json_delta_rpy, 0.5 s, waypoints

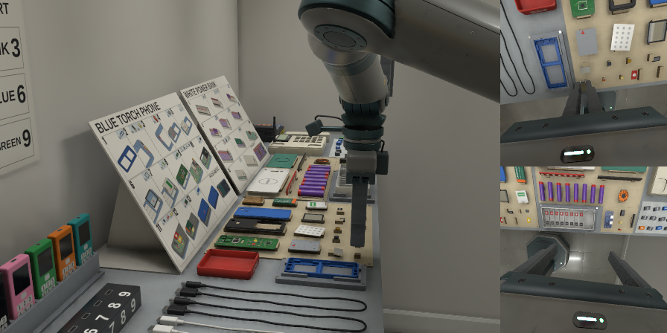R 451 -435 233, 0 0 -100, 0 -100 0, 128. L 453 96 44, 1 0 -100, 11 -99 0, 14. Base. Camera 358 997 412, 30 -92 -26, -95 -31 -1

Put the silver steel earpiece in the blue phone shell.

{"right": {"position": {"x": -0.5, "y": 0.0, "z": -0.8}, "rotation": {"roll": -0.1, "pitch": -0.1, "yaw": 0.0}}, "left": {"position": {"x": 85.9, "y": 75.3, "z": 5.0}, "rotation": {"roll": 0.0, "pitch": 0.4, "yaw": 0.0}, "grip": 0.10}, "base": {"forward": 0.2, "left": -0.9, "turn_left": 0.0}}
